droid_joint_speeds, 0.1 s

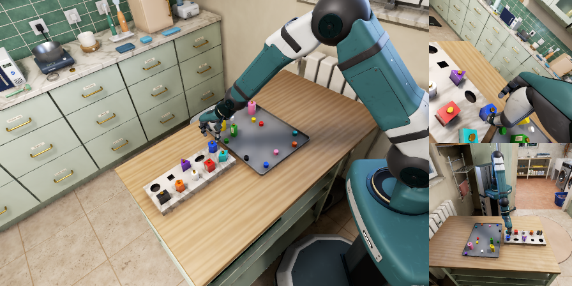R joints 36 36 108 -1 3, 543 -347 880, 2 5 -100, 79 -62 -1, 26, tips 15 18 125, 15 75 126, 6 43 74. Torso joints 620. Base. Camera 438 335 1550, 9 -69 -72, -100 -4 -9

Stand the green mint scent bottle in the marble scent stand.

[0.39, 0.04, -0.02, -0.08, -0.74, 0.72, 0.000, 0.000, 0.000, 0.000, 0.000, 0.000, 0.000, 0.000, 0.000, 0.000, 0.000, 0.000, 0.00]
